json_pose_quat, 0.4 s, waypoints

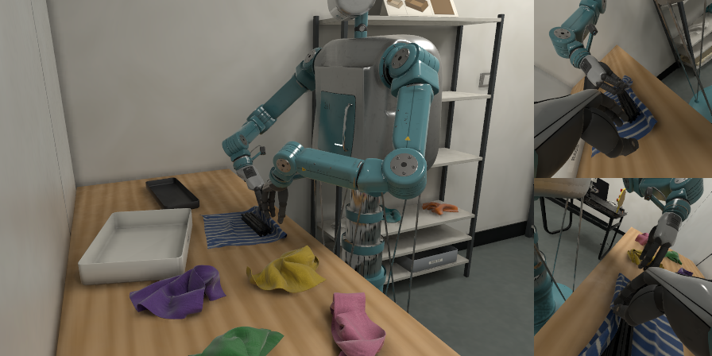R 341 -76 63, -25 0 -97, 11 99 -3, 0, tips 16 43 122, 22 55 125, 5 52 123. L 363 78 87, 0 0 -100, -11 99 0, 35, tips 15 -22 124, 21 -72 125, 4 -72 125. Base. Camera 800 1097 532, -36 -89 -29, -92 38 -2
{"right": {"position": [0.341, -0.076, 0.063], "rotation": [0.127, -0.058, -0.990, 0.007], "gripper": 0.000, "thumb": [0.016, 0.043, 0.122], "index": [0.022, 0.055, 0.125], "middle": [0.005, 0.052, 0.123]}, "left": {"position": [0.363, 0.078, 0.087], "rotation": [0.002, 0.056, -0.998, -0.001], "gripper": 0.035, "thumb": [0.015, -0.022, 0.124], "index": [0.021, -0.072, 0.125], "middle": [0.004, -0.072, 0.125]}, "base": [0.000, 0.000, 0.000]}

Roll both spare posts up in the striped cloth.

{"right": {"position": [0.308, -0.079, 0.061], "rotation": [0.052, -0.033, -0.998, 0.000], "thumb": [0.018, 0.062, 0.114], "index": [0.020, 0.040, 0.118], "middle": [0.005, 0.048, 0.121]}, "left": {"position": [0.375, 0.087, 0.091], "rotation": [0.000, 0.074, -0.997, 0.000]}}
